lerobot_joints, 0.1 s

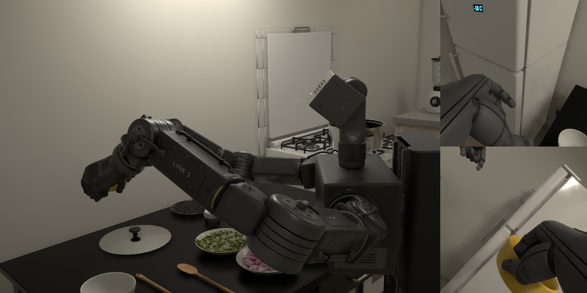R joints 80 31 -47 80 89 -59 -15, 640 -58 360, 29 43 -86, 48 71 51, 0, tips 17 39 102, 15 52 104, 4 39 105, -10 40 101, -23 49 91. L joints 128 61 -98 93 97 -62 70, 582 250 429, 22 -61 -77, -94 -33 -1, 30, tips 12 -10 105, 12 -68 105, 5 -36 63, -8 -34 55, -18 -33 49. Torso joints 631. Base. Camera 221 1144 728, 13 -97 -23, -99 -12 -4
{"right_j1.pos": 80.4, "right_j2.pos": 30.6, "right_j3.pos": -47.1, "right_j4.pos": 80.0, "right_j5.pos": 89.0, "right_j6.pos": -58.7, "right_j7.pos": -14.8, "right_grip.pos": 0, "right_thumb_x.pos": 17.0, "right_thumb_y.pos": 38.6, "right_thumb_z.pos": 102.4, "right_index_x.pos": 14.7, "right_index_y.pos": 51.7, "right_index_z.pos": 103.9, "right_middle_x.pos": 3.6, "right_middle_y.pos": 39.0, "right_middle_z.pos": 104.7, "right_ring_x.pos": -10.2, "right_ring_y.pos": 39.6, "right_ring_z.pos": 101.1, "right_little_x.pos": -23.4, "right_little_y.pos": 49.3, "right_little_z.pos": 91.1, "left_j1.pos": 127.6, "left_j2.pos": 60.5, "left_j3.pos": -98.4, "left_j4.pos": 93.2, "left_j5.pos": 97.1, "left_j6.pos": -61.9, "left_j7.pos": 69.5, "left_grip.pos": 37, "left_thumb_x.pos": 12.3, "left_thumb_y.pos": -10.2, "left_thumb_z.pos": 104.6, "left_index_x.pos": 12.3, "left_index_y.pos": -68.4, "left_index_z.pos": 105.2, "left_middle_x.pos": 5.1, "left_middle_y.pos": -36.4, "left_middle_z.pos": 62.6, "left_ring_x.pos": -8.5, "left_ring_y.pos": -33.9, "left_ring_z.pos": 55.4, "left_little_x.pos": -18.2, "left_little_y.pos": -33.4, "left_little_z.pos": 49.4, "t1.pos": 630.9, "forward.pos": 0.0, "left.pos": 0.0, "turn_left.pos": 0.0}

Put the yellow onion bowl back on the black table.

{"right_j1.pos": 80.4, "right_j2.pos": 30.8, "right_j3.pos": -47.1, "right_j4.pos": 80.5, "right_j5.pos": 89.0, "right_j6.pos": -58.6, "right_j7.pos": -14.6, "right_grip.pos": 0, "right_thumb_x.pos": 8.9, "right_thumb_y.pos": 66.6, "right_thumb_z.pos": 83.4, "right_index_x.pos": 16.6, "right_index_y.pos": 33.6, "right_index_z.pos": 96.0, "right_middle_x.pos": 4.7, "right_middle_y.pos": 25.0, "right_middle_z.pos": 95.3, "right_ring_x.pos": -10.2, "right_ring_y.pos": 39.6, "right_ring_z.pos": 101.1, "right_little_x.pos": -23.3, "right_little_y.pos": 49.3, "right_little_z.pos": 91.1, "left_j1.pos": 127.7, "left_j2.pos": 60.7, "left_j3.pos": -98.3, "left_j4.pos": 93.6, "left_j5.pos": 97.1, "left_j6.pos": -62.0, "left_j7.pos": 69.7, "left_grip.pos": 37, "left_thumb_x.pos": 12.4, "left_thumb_y.pos": -10.0, "left_thumb_z.pos": 104.6, "left_index_x.pos": 12.4, "left_index_y.pos": -68.6, "left_index_z.pos": 105.2, "left_middle_x.pos": 5.1, "left_middle_y.pos": -36.4, "left_middle_z.pos": 61.9, "left_ring_x.pos": -8.5, "left_ring_y.pos": -33.9, "left_ring_z.pos": 55.6, "left_little_x.pos": -18.0, "left_little_y.pos": -33.4, "left_little_z.pos": 49.4, "t1.pos": 631.0, "forward.pos": 34.2, "left.pos": 13.9, "turn_left.pos": 1.2}
